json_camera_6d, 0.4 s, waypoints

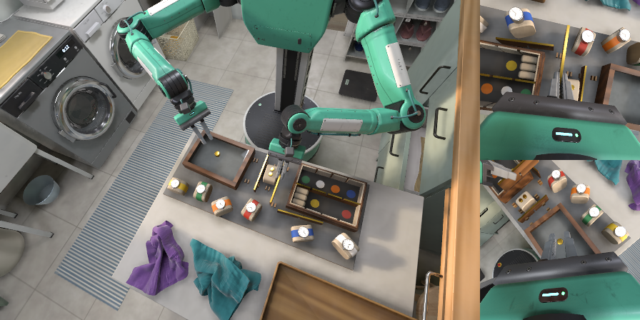R -119 -76 823, 44 77 46, -81 56 -17, 18. L 141 51 807, -12 84 54, -92 -29 26, 4. Camera 884, -12 -44 -89
{"right": {"position": [-0.119, -0.076, 0.823], "rotation": [0.387, 0.295, -0.874, -0.811, 0.560, -0.170], "gripper": 0.018}, "left": {"position": [0.141, 0.051, 0.807], "rotation": [-0.371, 0.463, -0.805, -0.921, -0.293, 0.256], "gripper": 0.004}}

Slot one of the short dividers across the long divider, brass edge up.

{"right": {"position": [-0.118, -0.076, 0.823], "rotation": [0.387, 0.295, -0.874, -0.811, 0.560, -0.170], "gripper": 0.018}, "left": {"position": [0.250, 0.057, 0.805], "rotation": [-0.378, 0.462, -0.802, -0.918, -0.300, 0.259], "gripper": 0.000}}
